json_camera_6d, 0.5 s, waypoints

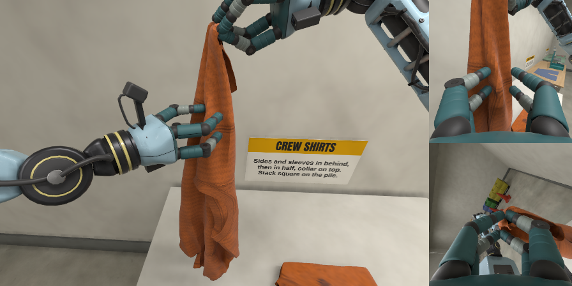R 12 -179 296, -97 24 11, 21 44 87, 0, tips 19 0 129, 19 14 130, -19 4 127, -19 -5 127. L -13 -37 354, 79 -33 52, 62 42 -67, 32, tips 19 24 131, 19 -23 131, -19 -23 131, -19 24 131. Base. Head 3 32. Camera 1664, 0 -85 -53
{"right": {"position": [0.012, -0.179, 0.296], "rotation": [-0.157, -0.864, 0.478, 0.209, 0.444, 0.871], "gripper": 0.000, "thumb": [0.019, 0.000, 0.129], "index": [0.019, 0.014, 0.130], "middle": [-0.019, 0.004, 0.127], "ring": [-0.019, -0.005, 0.127]}, "left": {"position": [-0.013, -0.037, 0.354], "rotation": [-0.008, -0.847, -0.532, 0.615, 0.415, -0.670], "gripper": 0.032, "thumb": [0.019, 0.024, 0.131], "index": [0.019, -0.023, 0.131], "middle": [-0.019, -0.023, 0.131], "ring": [-0.019, 0.024, 0.131]}, "base": [0.000, 0.000, 0.000], "head": [0.052, 0.551]}

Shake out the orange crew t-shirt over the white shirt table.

{"right": {"position": [0.012, -0.179, 0.297], "rotation": [-0.157, -0.864, 0.478, 0.209, 0.444, 0.871], "gripper": 0.000, "thumb": [0.019, 0.024, 0.110], "index": [0.019, -0.028, 0.099], "middle": [-0.019, -0.026, 0.102], "ring": [-0.019, 0.026, 0.102]}, "left": {"position": [-0.013, -0.036, 0.356], "rotation": [0.000, -0.851, -0.524, 0.667, 0.391, -0.634], "gripper": 0.032, "thumb": [0.019, 0.025, 0.131], "index": [0.019, -0.024, 0.131], "middle": [-0.019, -0.024, 0.131], "ring": [-0.019, 0.024, 0.131]}, "base": [0.000, 0.000, 0.001], "head": [0.052, 0.554]}
